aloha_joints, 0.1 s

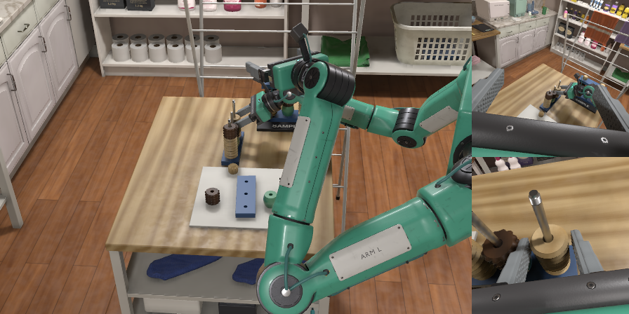R joints 31 23 -10 76 -135 47 -22, 810 -326 71, 80 30 -52, 35 -94 0, 50. L joints 63 36 -23 134 -121 77 32, 523 105 536, 71 -67 -20, -68 -73 2, 110. Torso joints 723. Base. Camera 136 1229 1135, 32 -75 -58, -93 -38 -3
[1.107, 0.622, -0.410, 2.341, -2.113, 1.341, 0.567, 1.00, 0.533, 0.402, -0.182, 1.319, -2.350, 0.816, -0.391, 0.45, 0.723, 0.000, 0.000, 0.000]

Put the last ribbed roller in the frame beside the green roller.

[1.107, 0.622, -0.410, 2.341, -2.113, 1.341, 0.567, 1.00, 0.533, 0.402, -0.182, 1.320, -2.351, 0.818, -0.389, 0.50, 0.723, 0.000, 0.000, 0.000]
